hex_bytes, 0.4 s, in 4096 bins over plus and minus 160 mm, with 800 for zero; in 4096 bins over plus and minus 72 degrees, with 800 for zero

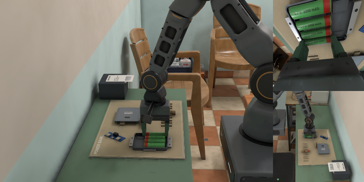R 42 589 1028, 0 100 0, -100 0 9, 64. Base. Camera 620, -1 40 92, 100 4 0

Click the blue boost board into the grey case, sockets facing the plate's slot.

7FC7FA800800800800298800800800
